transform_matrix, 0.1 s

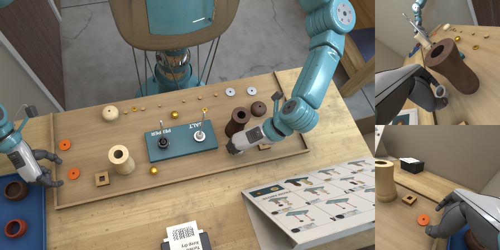R 467 -424 56, 1 41 -91, 100 1 1, 28, tips 16 17 124, 16 77 125, 6 43 74. L 510 89 37, 0 0 -100, -6 100 0, 17, tips 16 -25 124, 15 -68 125, 7 -44 66. Base. Camera 735 -155 819, -39 13 -91, 24 97 4
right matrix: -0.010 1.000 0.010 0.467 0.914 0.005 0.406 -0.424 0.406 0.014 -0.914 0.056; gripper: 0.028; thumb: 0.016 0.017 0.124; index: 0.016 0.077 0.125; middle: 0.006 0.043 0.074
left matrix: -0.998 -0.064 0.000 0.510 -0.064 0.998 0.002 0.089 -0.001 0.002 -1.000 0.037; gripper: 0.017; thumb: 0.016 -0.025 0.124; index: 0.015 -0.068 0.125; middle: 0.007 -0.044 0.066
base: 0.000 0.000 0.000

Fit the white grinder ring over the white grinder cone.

right matrix: -0.010 1.000 0.010 0.467 0.914 0.005 0.406 -0.424 0.406 0.013 -0.914 0.056; gripper: 0.029; middle: 0.006 0.044 0.073
left matrix: -0.998 -0.063 -0.002 0.508 -0.063 0.998 0.001 0.093 0.002 0.001 -1.000 0.028; gripper: 0.002; thumb: 0.016 -0.032 0.122; index: 0.016 -0.062 0.124; middle: 0.007 -0.044 0.064
